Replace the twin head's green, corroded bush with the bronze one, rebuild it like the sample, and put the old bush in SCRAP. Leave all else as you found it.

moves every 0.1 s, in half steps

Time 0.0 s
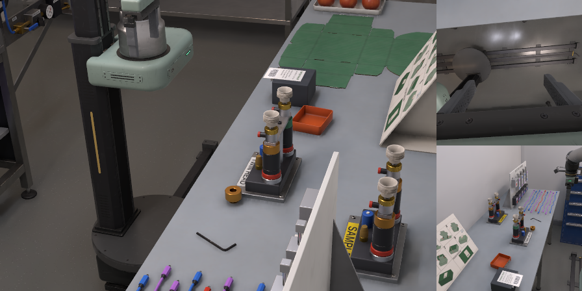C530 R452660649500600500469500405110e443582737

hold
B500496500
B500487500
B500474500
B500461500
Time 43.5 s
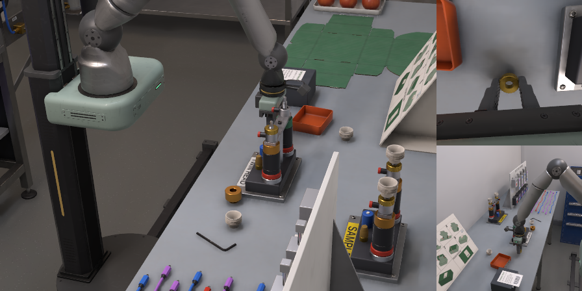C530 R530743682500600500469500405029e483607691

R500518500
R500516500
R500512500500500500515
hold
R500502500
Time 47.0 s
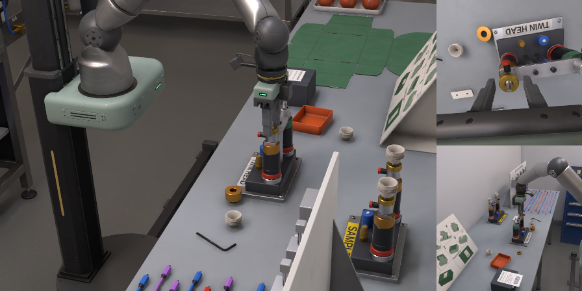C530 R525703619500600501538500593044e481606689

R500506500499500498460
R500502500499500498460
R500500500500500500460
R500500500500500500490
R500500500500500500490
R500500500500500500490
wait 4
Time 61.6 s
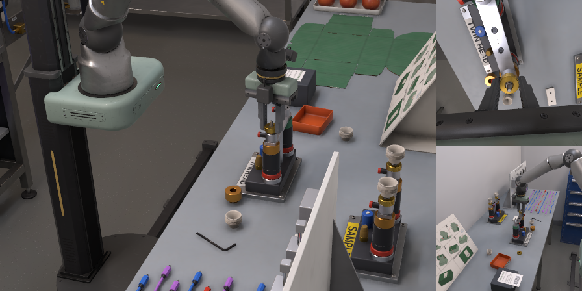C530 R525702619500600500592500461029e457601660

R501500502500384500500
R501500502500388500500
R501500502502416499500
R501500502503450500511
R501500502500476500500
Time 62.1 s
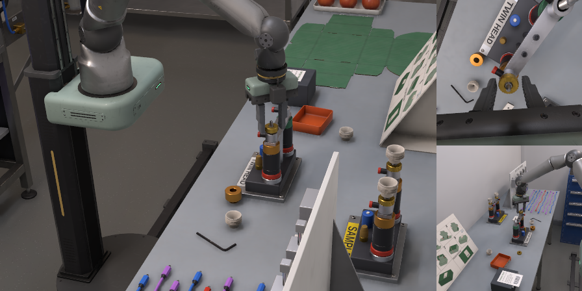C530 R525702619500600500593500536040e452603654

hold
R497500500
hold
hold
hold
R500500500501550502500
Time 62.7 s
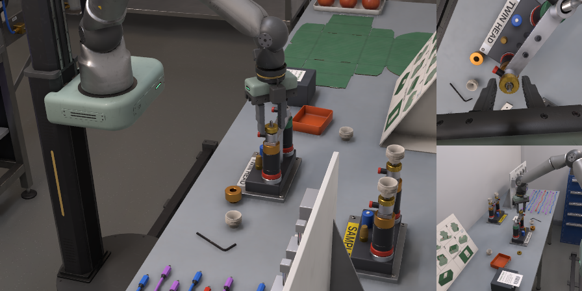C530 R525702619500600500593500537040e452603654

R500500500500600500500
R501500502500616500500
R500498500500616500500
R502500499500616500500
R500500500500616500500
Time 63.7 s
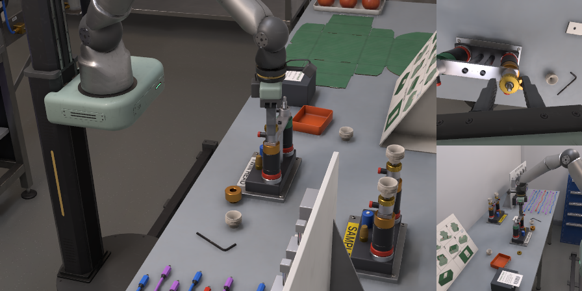C530 R525702619500600500480500402040e463599668

R500500500500616500500
R500500500500618500500
R500500500500618500500
R500500500500616500500
R500500500500616500500
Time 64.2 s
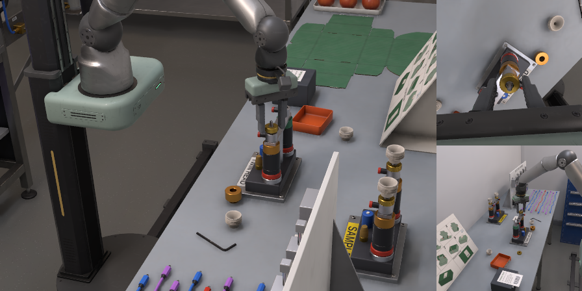C530 R525702619500600500403500474040e469600675

R500502500500618500500
R500500500500616500500
R498500501500616500500
R500500500500612500500
R500500500500584500500
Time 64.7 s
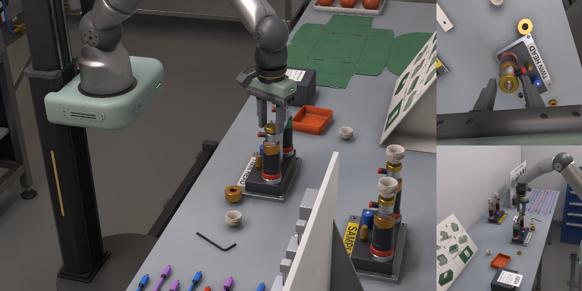C530 R525702619500600500433500574040e475602682

R500500500500550500460
R500500500500522500500
R500500500500506500500
hold
R500500500500492500500
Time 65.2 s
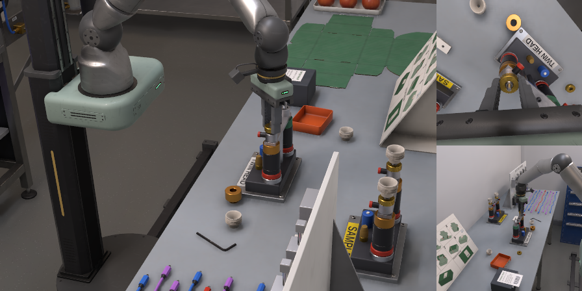C530 R525702619500600500452500588028e476602683

R500500500500450500500
R500500500500406500500
R500500500500386500500
R500500500500384500500
R500500500500384500500
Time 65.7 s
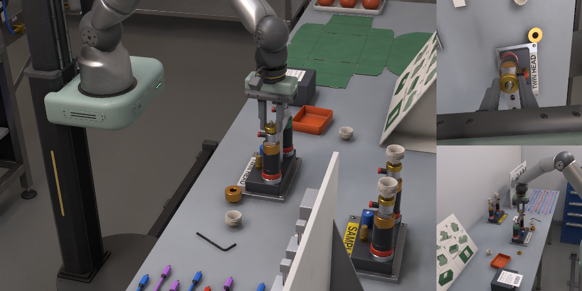C530 R525702619500600500403500526028e471600678

R500500500500384500500
R500500500500382500500
R500500500500382500500
R500500500500384500500
R500500500500384500500
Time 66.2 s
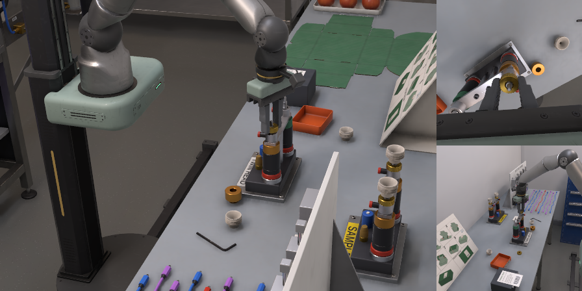C530 R525702619500600500434500425028e465599672

R500500500500382500500
R501500502500382500500
R501500502500384500500
R501500502500384500500
R501500502500384500500
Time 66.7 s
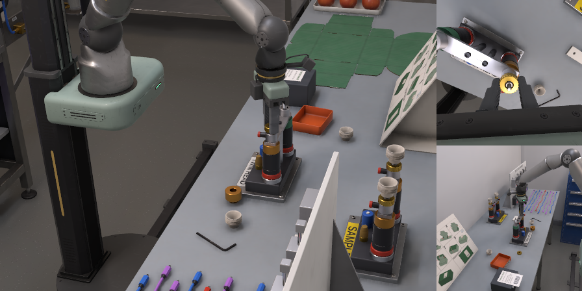C530 R525702619500600500538500408028e460600665

R501500502500382500500
R501500502500382500500
R501500502500384500500
R501500502500384500500
R501500502500388500500
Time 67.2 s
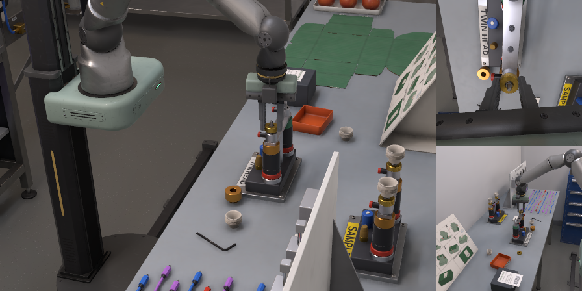C530 R525702619500600500600500494028e455601658

R501498502500416500500
R498496501502450499500
R498496501502478499500
R500498500500494500500
hold
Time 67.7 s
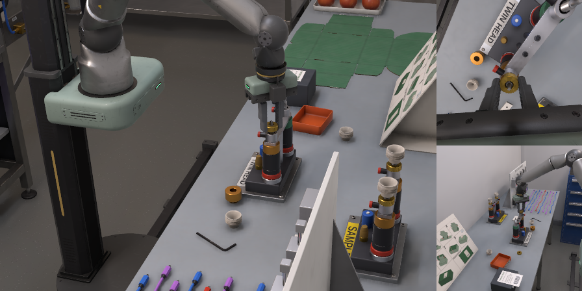C530 R525701619500600500593500537028e452602655

hold
R500486500500504500500
R500470500500508500500
R500458500500518500500
R502458493500528500500
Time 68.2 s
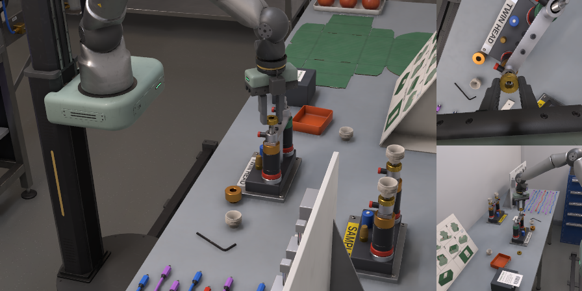C530 R525696619500600500595500530028e451600657

R506474475500542500500
R509498457500556500500
R514528440500576500500
R517550431500596500500
R515566432500604500500
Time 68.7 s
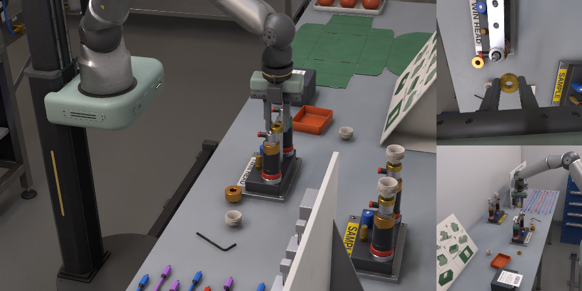C530 R528698607500600500595500468028e458607654

R514576440500606500500
R512584450499608498500
R511590459499610498500
R507592467500608500500
R506594475500604500500
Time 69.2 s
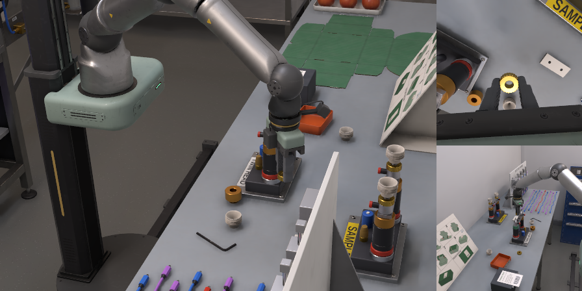C530 R531722594500600501522501402028e471623648

R503588485498588501500
R501580492498568501500
R502560496500538500500
R500540497499514498500
R500518500
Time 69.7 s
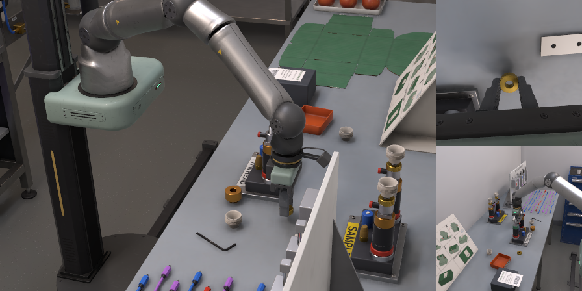C530 R532741591500600500470500405028e478635646

R500504500500500500500
hold
hold
R500506500
R500514500
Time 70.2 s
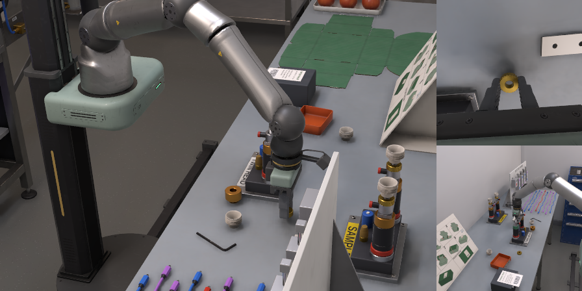C530 R532742591500600500469500405028e478636646

R500518500
R500518500
R500516500
R500512500500500500516
hold
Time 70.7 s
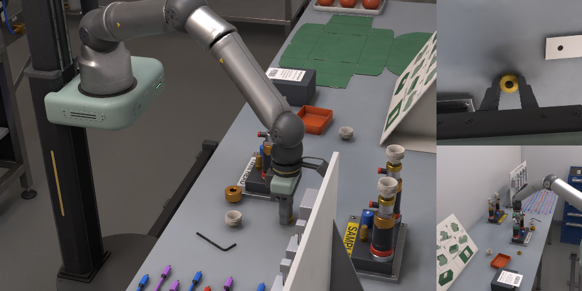C530 R532746591500600500470500405033e479638645

hold
hold
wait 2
R500486500
R500470500
R501450502
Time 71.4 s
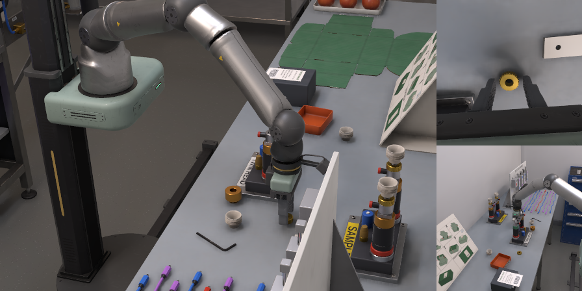C530 R532743591500600500470500405044e478637646

R500432503
R498412504
R498402507
R497398512
R496400518
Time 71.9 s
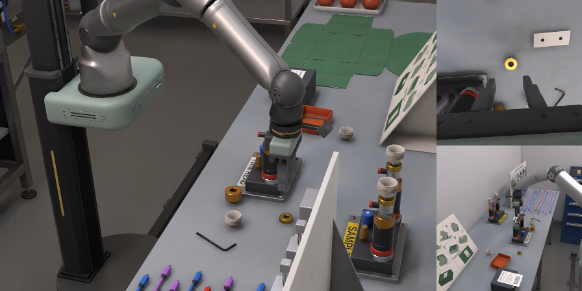C530 R531720593500600500470500405044e474622651

R494402528
R493406536
R489410547
R484422561
R481444573
